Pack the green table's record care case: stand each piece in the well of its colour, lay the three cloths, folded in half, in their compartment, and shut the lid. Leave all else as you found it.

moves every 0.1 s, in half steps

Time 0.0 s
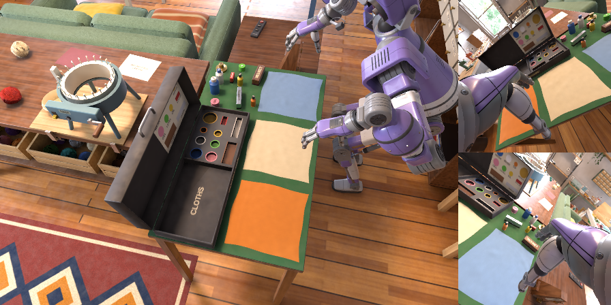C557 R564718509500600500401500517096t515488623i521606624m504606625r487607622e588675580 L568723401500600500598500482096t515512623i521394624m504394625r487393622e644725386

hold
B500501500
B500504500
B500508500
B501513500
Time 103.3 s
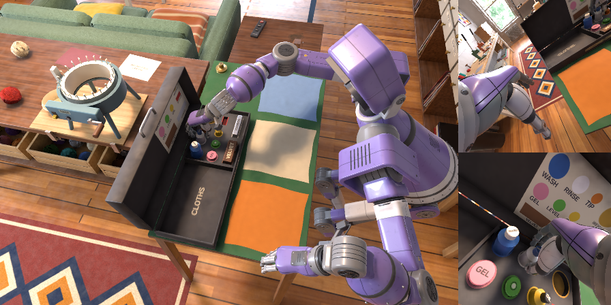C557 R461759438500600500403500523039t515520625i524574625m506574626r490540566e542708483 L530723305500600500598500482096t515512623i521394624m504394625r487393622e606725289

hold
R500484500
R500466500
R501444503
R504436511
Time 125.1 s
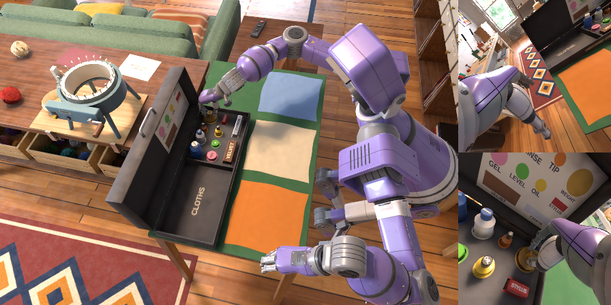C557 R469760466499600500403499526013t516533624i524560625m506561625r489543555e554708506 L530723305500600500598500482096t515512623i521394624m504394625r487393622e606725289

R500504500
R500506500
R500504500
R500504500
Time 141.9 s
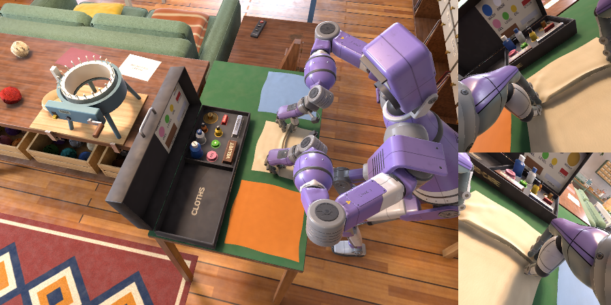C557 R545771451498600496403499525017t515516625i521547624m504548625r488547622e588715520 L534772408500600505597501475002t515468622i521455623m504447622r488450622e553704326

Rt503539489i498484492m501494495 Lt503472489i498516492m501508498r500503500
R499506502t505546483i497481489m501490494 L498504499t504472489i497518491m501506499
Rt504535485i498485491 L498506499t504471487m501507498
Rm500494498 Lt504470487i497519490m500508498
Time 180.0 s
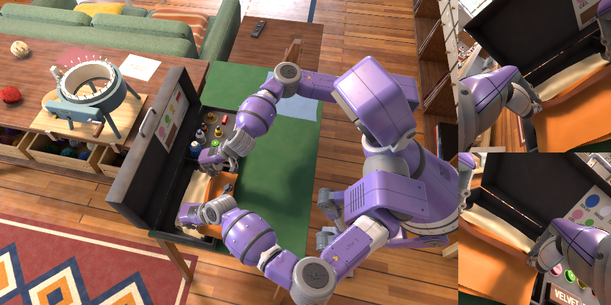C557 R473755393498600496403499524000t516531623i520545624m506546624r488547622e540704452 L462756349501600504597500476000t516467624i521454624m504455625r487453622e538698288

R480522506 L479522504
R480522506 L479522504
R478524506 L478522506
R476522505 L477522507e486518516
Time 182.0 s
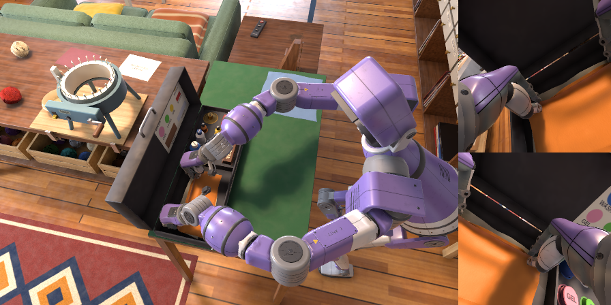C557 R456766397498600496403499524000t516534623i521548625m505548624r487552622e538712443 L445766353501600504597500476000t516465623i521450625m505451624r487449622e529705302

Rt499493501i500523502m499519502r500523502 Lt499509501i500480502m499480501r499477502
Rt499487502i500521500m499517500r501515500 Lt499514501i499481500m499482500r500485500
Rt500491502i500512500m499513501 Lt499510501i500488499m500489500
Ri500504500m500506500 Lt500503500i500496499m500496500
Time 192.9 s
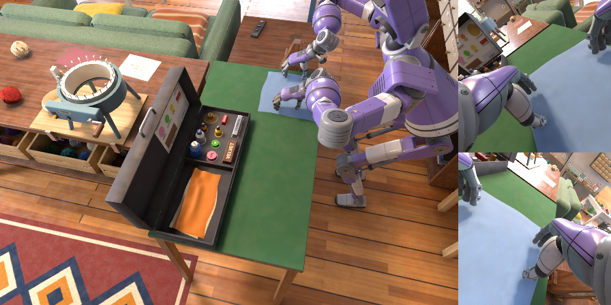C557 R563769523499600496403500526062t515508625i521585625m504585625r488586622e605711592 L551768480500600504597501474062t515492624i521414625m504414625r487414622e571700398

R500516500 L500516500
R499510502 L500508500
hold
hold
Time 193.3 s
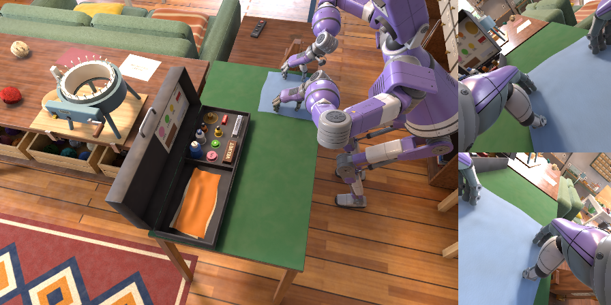C557 R562771523499600496403500526062t515508625i521585625m504585625r488586622e605712592 L551771480500600504597501474062t515492624i521415625m504414625r487414622e571701398

hold
L500502500
R501502498 L500504500
R501506498 L500506500
R500508500 L500506500
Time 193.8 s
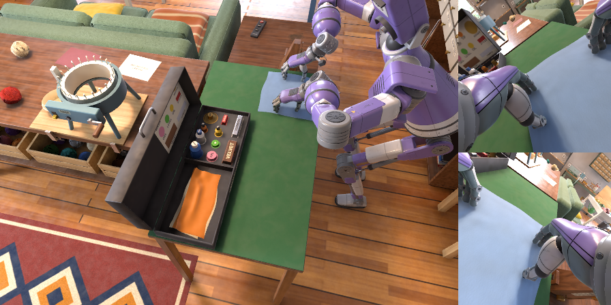C557 R562771523498600496403499526063t515508625i521585625m504585625r488586622e605713592 L551771480500600504597501474062t515492624i521415625m504415625r487414622e571702398

R500508500500500500500 L500506500
Rm500501500 L500508500
hold
L500506500
Rt500501500m500501501
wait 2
Rt500505500i500495500m500495501r500495500 Lt500493500i500505500m500505500r500505500
R500506500m500495500
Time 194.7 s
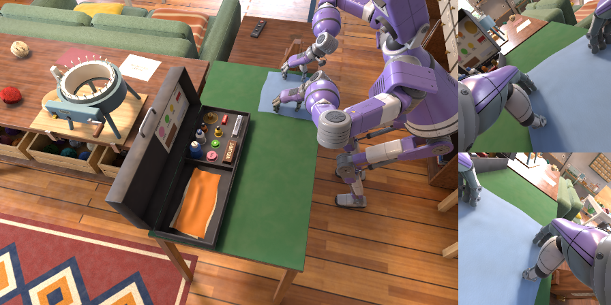C557 R562771523498600496403499526062t515507625i521585625m504585625r488586622e605713592 L551771480500600504597501474062t515492624i521415625m504415625r487415622e570702398

Li500505500r500505500
Rt500504500i500495500m500495500r500495500 Li500505500m500505500r500505500
Rt500504500i500495500m500495500r500495500 Li500505500m500505500r500505500
Rt500505500i500495500m500495500r500495500 Lt501499500i500505500r500505500
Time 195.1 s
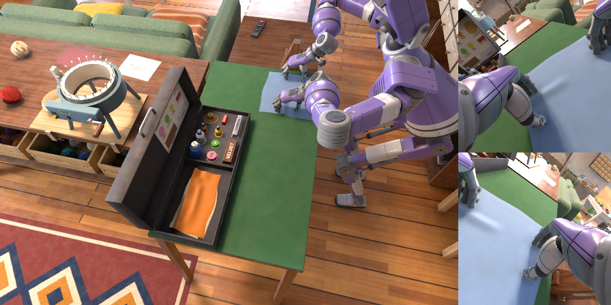C557 R562771523498600496403499526055t515510624i521578625m504581625r488579622e604713592 L551771480500600504597501474054t514490624i521422625m504419625r487422622e570702399

Ri500495500m500495500r500495500 Li500505500m500505500r500505500
Ri500495500m500495500r500495500 Li500505500r500505500
Rt500505500i500495500m500495500r500495500 Li500505500m500504500r500505500
Rt501505500i500495500m500495500r500495500 Li500505500m500504500r500505500
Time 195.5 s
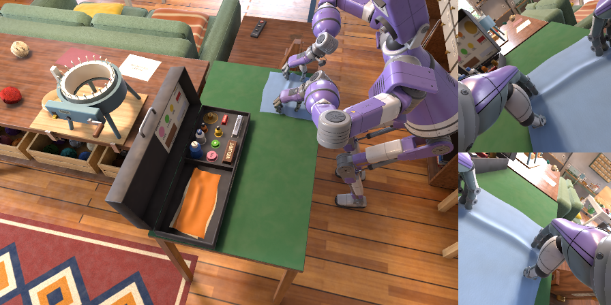C557 R562771523498600496403499526049t514511625i521572625m504577625r488573622e604713592 L551771480500600504597501474050t515490624i521428625m504423625r487428622e570702399

Rt501506500i500495500m500495500r500495500 Li500505500m500504500r500505500
Ri500495500m500495500r500495500 Li500505500m500504500r500505500
Rt500506500i500495500m500495500r500495500 Li500505500m500504500r500505500
Rt500507500i500495500m500495500r500495500 Li500505500m500504500r500505500
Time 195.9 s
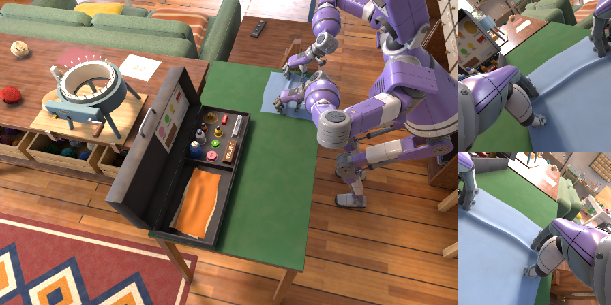C557 R562771523498600496403499526042t515513625i521566626m504573625r488567622e605713592 L551771480500600504597501474045t515490624i521434626m504427625r487434622e570702399

Ri500494500m500495500r500495500 Li500506500m500504501r500505500
Rt500507500i500494500m500495500r500495500 Li500506500m500504501r500506500
Rt500508500i500494500m500495500r500495500 Li500506499m500505500r500506500
Rt500508500i500494500m500495500r500495500 Li500507499m500505500r500506500
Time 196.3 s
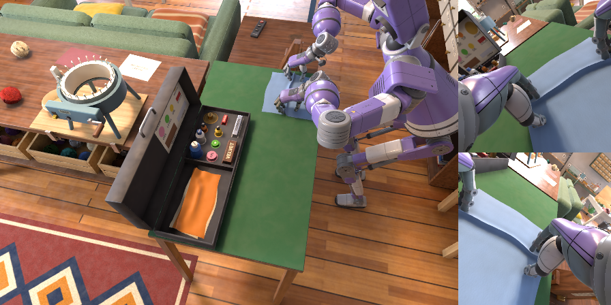C557 R562771523498600496403499526034t515515625i521559626m504568625r488561622e605713592 L551771480499600504597502474040t515490624i521439626m504431625r487440622e570702398

Rt500503500i500494500m500495500r500494500 Li500506500m500505500r500506500
R499506502i500494500m500495500r500494500 Lm500505500r500506500
Ri500494499m500495500r500494500 Li500505500m500504500r500506500
Ri500493499m500495500r500494500 Li500506499m500504500r500506500
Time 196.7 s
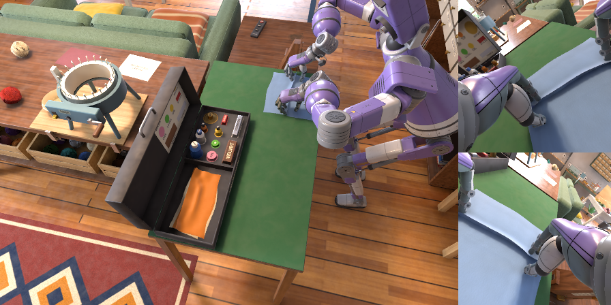C557 R562771523498600496403500526027t515516625i521552626m504562625r488554622e605713592 L551771480500600504597502474033t515490624i521445626m504437625r487448622e570702398

Ri500494499m500495500r500494500 Li500506499m500504500r500506500
Rm500495500r500495499 Li500506499m500504500
Rt500503499m500495500 Lm500504500
Rm500495500 Li500503499m500504500
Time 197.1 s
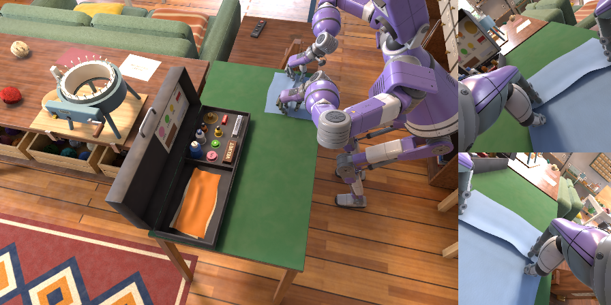C557 R562771523498600496403499526021t515516625i521545624m504557625r488547621e605713592 L551771480500600504597501474028t515489624i521451625m504442625r487453622e570702398

Rm500495500 Lm500504500
Rm500495500 Lm500504501
Rm500495500 Lm500504500
R503508499m500495500 Lm500504500
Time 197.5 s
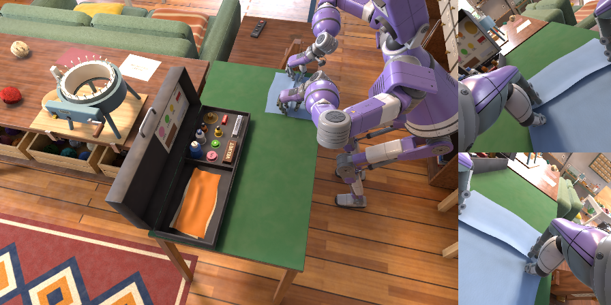C557 R562771523498600496403499526015t515518624i521545624m504552625r488547621e605713592 L551771480500600504597502474025t515490624i521453624m504446625r487454622e570702399

Rm500495500 L503508499t501478498i499504499m500502499r500499500
Rt501519497i499495498m501497498 Lt502464493i498511495m500505497
Rt503533492i498488494m501495496 Lt504453487i497518491m501508496
R502506501t504542485i498483490m501492495 L498506499t504463487i498516491m501509496
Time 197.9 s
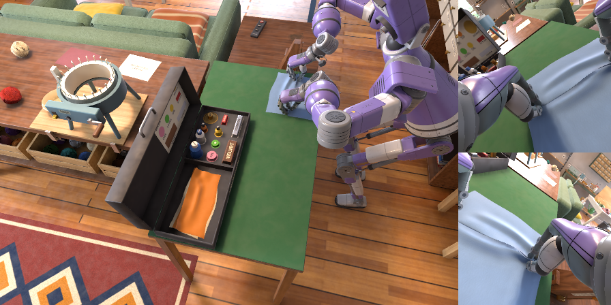C557 R562771523498600496403499526001t515528623i520542623m504546623r488547621e604713592 L551772480500600504597501474000t515467622i520458622m504451622r487453622e570702399

Rm500492496 Lt504473489m501509497
R499506502t504533486i497484491 Lt505475489m500507498
Rt504533486m501493497 L498504499t505474489m500507499
Rm501493497 L498506499t505473488m500507498
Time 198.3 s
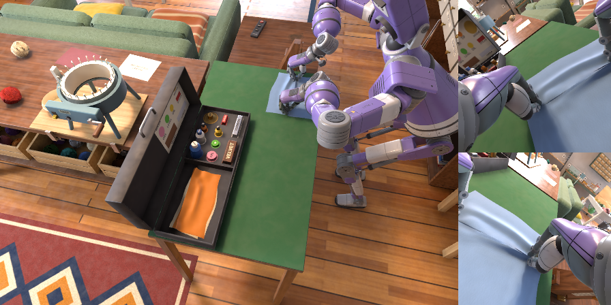C557 R563771523498600496403499526000t515532623i521544623m504544623r488547621e605713592 L551772480500600504597501474000t514463622i521457623m504457622r487453622e570702399

Rt504534485m501492497
Rt504534485m502493497 Lt505472487
hold
hold
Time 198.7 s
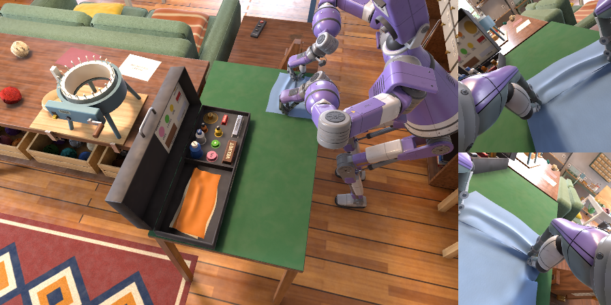C557 R563771523498600496403499526000t516532623i521545624m504543623r488547621e605713592 L551772480500600504597501474000t514463622i521457623m504458622r487453622e570702399

Lt505472487
hold
hold
hold
L498506499
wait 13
R499500502 L498500499
R499496502 L498494499
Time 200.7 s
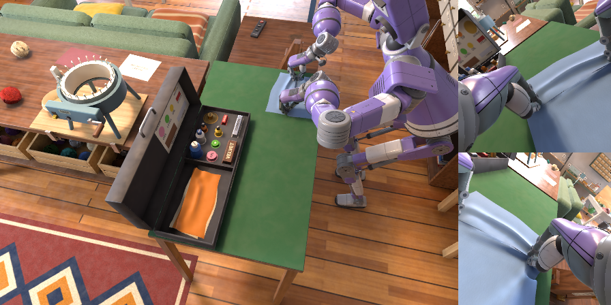C557 R563771523498600496403499526000t516533623i521545624m504543623r488547621e605713592 L551772480500600504597501474000t514462622i521456624m504458623r487453622e570702399

R497488501 L500486500
R500478500 L501478498t505473487i497518490
R500472500t504534485 L501472498
R500480500 L500478500
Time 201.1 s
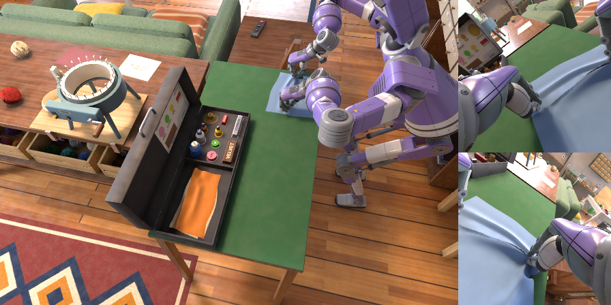C557 R562767523498600496403499526000t516533624i521546624m504543623r488547621e605711592 L551767480500600504597501474000t514461622i521455624m504458623r487453622e571699398

Li497518490
Rt504534484 Li498515491m501502497r500496500
L500500500t505475488i498514492
Lt504481491i499509495m501500498
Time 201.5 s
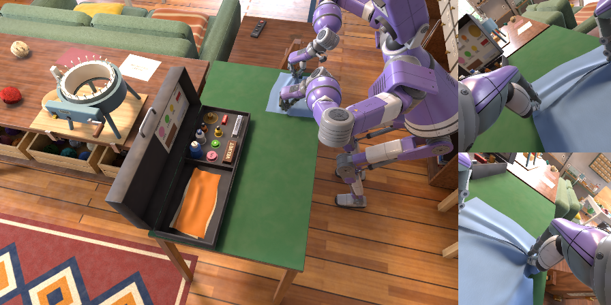C557 R562766523498600496403499526000t516534624i521546624m504543624r488547621e605710592 L551766480500600504597501474000t514460621i520453624m504455623r487449622e571698398

L502500501t502490495i500503497m500496500r500494500
L504500500500498500500t500507501i501487502m500482503r500490500
L506500501500496500500t499521503i500474503m499477503r500478501
L506500501500496500500t500522503i501479502m500483502r500483500
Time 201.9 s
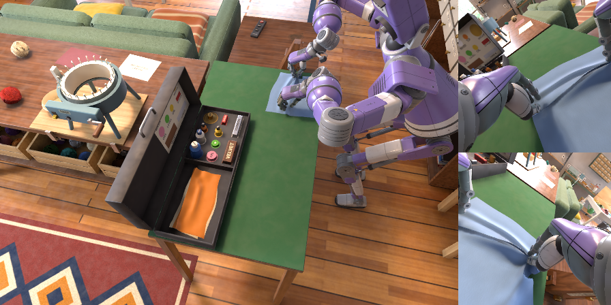C557 R562766523498600496403499526000t516534624i521546624m504543624r488547621e605710592 L552766480500600504597501476018t514469623i523437626m503436625r487434623e571698398

L508500501500496500500i499484500m500487500
L508502501500496500500t500506501
L506502501
L506504501i499500500
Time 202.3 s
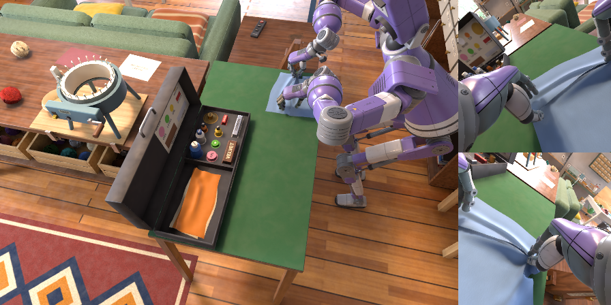C557 R562766523498600496403499526000t516534624i521546624m504543624r488547621e605710592 L553767480500600504598501478038t514480624i522427626m503428625r487428622e570698399

L506504501t501499500m501500500
L504504500
Lt501499500
hold
Lt500499500
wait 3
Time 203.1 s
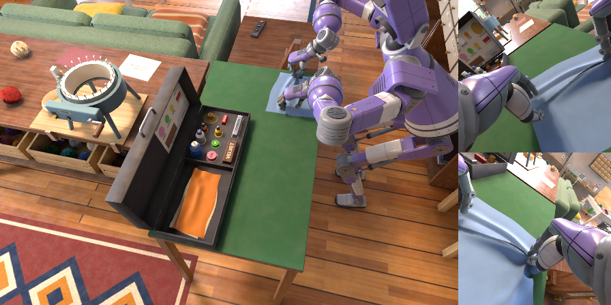C557 R562766523498600496403499526000t516534624i521546624m504543624r488547621e605710592 L554767480500600504598501478036t515479624i521428626m504428625r487428622e570699400

hold
L500504500
L500508500
L500512500
L500514500
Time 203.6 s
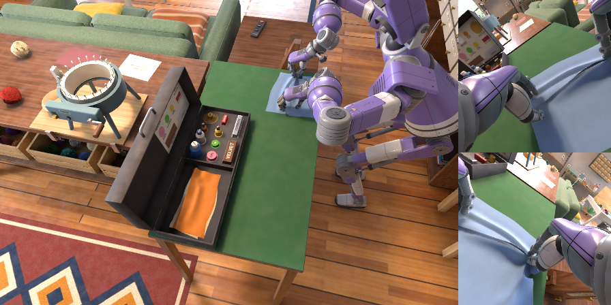C557 R562766523498600496403499526000t516534624i521546624m504543624r488547621e605710592 L554769480500600504598501478036t515479624i521428626m504428625r487428622e570700400

L500512500
L500508500500498500500
hold
L500502500
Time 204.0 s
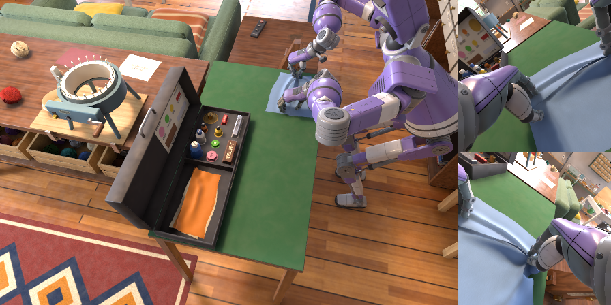C557 R562766523498600496403499526000t516534624i521546624m504543624r488547621e605710592 L554771480500600504598501479036t515479624i521428626m504428625r487428622e570701400

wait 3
L500502500
L500506500
L500508500
L500506500
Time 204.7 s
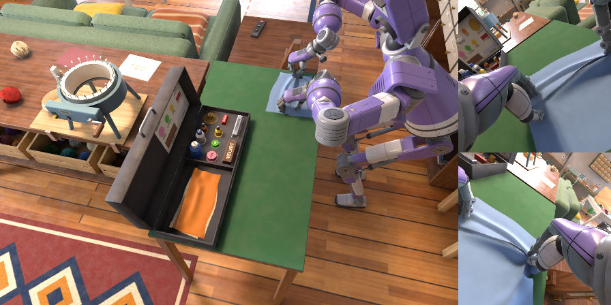C557 R562766523498600496403499526000t516534624i521546624m504543624r488547621e605710592 L554771480500600504598501479036t515479624i521428626m504428625r487428622e569701400

L500508500
L500506500
hold
Lt501500501
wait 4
Lt502500500
L500506500501500498500
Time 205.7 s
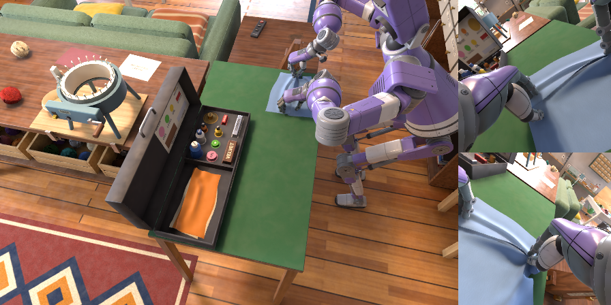C557 R562766523498600496403499526000t516534624i521546624m504543624r488547621e605710592 L554771480500600504598501479036t514478625i521428626m504428625r487428622e569701400

hold
L500504500
hold
Lt502499500
hold
Lm500500501
hold
Lm499500501
L502506501t502499500
hold
Lm500499501
